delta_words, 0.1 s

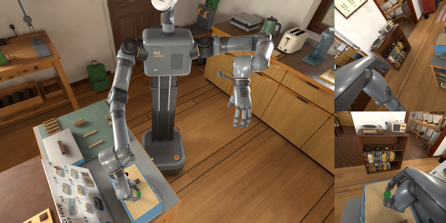R -105 906 344, 48 87 13, 3 13 -99, 7, tips 17 30 124, 25 61 125, 6 45 64, -14 43 56. L 321 645 599, 0 100 0, -9 0 100, 96, tips 17 13 122, 29 -106 123, 6 -107 125, -18 -107 121. Base. Camera 1088, 3 73 69, 100 -3 0

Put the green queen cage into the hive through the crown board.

R right 1 down 5 tipaway 0 close 7t503511497i499489497m500500500r500500500 L right 0 B500500500
